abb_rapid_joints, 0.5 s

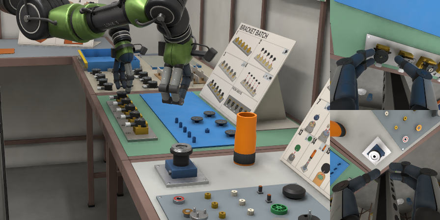R joints 48 -10 115 42 -109 91, 332 -400 991, 0 0 -100, -60 -80 0, 17, tips 0 -18 129, 12 16 131, -12 17 130. L joints 20 -20 104 39 -90 78, 329 239 873, 3 2 -100, 19 -98 -2, 44, tips 0 30 145, 12 -30 147, -12 -30 146. Torso joints 792. Base. Camera 13 -1514 1311, 24 93 -28, 97 -25 2
T_ROB_R: MoveAbsJ [48.4,-9.6,115.4,41.9,-109.3,91.3], vmax, fine, tool0;
T_ROB_R: g_MoveTo 17.4;
T_ROB_R: Set_thumb [0.0,-17.9,129.3];
T_ROB_R: Set_index [11.5,16.4,130.6];
T_ROB_R: Set_middle [-11.5,16.7,130.4];
T_ROB_L: MoveAbsJ [19.9,-20.0,104.3,38.8,-90.1,78.2], vmax, fine, tool0;
T_ROB_L: g_MoveTo 43.5;
T_ROB_L: Set_thumb [0.0,30.3,145.2];
T_ROB_L: Set_index [11.5,-30.4,146.7];
T_ROB_L: Set_middle [-11.5,-30.3,146.2];
Set_torso [791.6];
Set_base [0.0,0.0,0.0];

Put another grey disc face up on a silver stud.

T_ROB_R: g_MoveTo 17.7;
T_ROB_R: Set_thumb [0.0,-17.8,129.6];
T_ROB_R: Set_index [11.5,16.5,130.5];
T_ROB_R: Set_middle [-11.5,16.0,130.0];
T_ROB_L: MoveAbsJ [0.6,-3.5,91.1,39.3,-85.5,90.9], vmax, fine, tool0;
T_ROB_L: g_MoveTo 46.5;
T_ROB_L: Set_thumb [0.0,32.6,145.2];
T_ROB_L: Set_index [11.5,-31.8,146.7];
T_ROB_L: Set_middle [-11.5,-30.9,146.1];
Set_base [0.1,0.0,0.0];
